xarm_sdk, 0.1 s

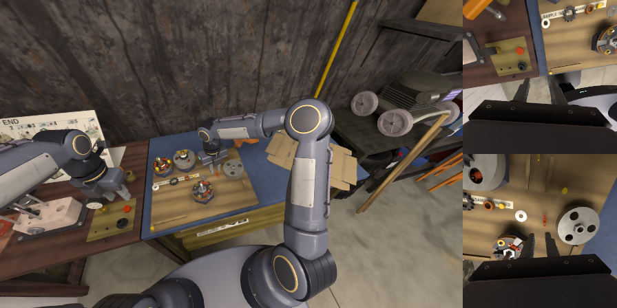R 482 -65 89, -1 0 -100, 24 -97 -1, 21. L 373 255 204, 0 0 -100, -26 -97 0, 40. Base. Camera 49 -21 665, 65 -18 -74, -27 -96 0
right.set_servo_cartesian([482.4, -65.0, 89.1, -179.7, 0.6, 13.9])
right.set_gripper_position(164)
left.set_servo_cartesian([373.4, 255.3, 203.6, -180.0, 0.1, -14.9])
left.set_gripper_position(308)
base.move(0.0, 0.0, 0.0)

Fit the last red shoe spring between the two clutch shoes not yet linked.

right.set_servo_cartesian([498.0, -73.9, 59.4, -180.0, 0.1, 10.8])
left.set_servo_cartesian([373.0, 255.4, 203.8, -180.0, 0.1, -15.0])
base.move(-0.2, 0.2, 0.0)
